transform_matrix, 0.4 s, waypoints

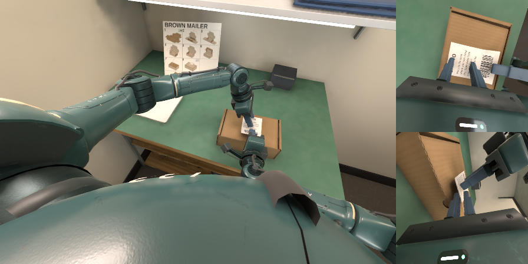R 488 -10 94, 94 13 -31, 31 4 95, 10. L 561 9 89, 8 -44 -89, -99 -13 -3, 37. Base. Head 24 53. Camera 97 30 567, 54 24 -80, 41 -91 0
right matrix: -0.140 0.308 0.941 0.488 0.990 0.040 0.135 -0.010 0.004 0.951 -0.310 0.094; gripper: 0.010
left matrix: 0.109 -0.991 0.083 0.561 -0.888 -0.134 -0.440 0.009 0.447 -0.026 -0.894 0.089; gripper: 0.037
base: 0.000 0.000 0.000
head: 0.421 0.932

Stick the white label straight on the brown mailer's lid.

right matrix: -0.141 0.306 0.941 0.478 0.990 0.040 0.135 -0.012 0.004 0.951 -0.309 0.100; gripper: 0.015
left matrix: 0.108 -0.990 0.088 0.561 -0.888 -0.135 -0.440 0.009 0.447 -0.030 -0.894 0.089
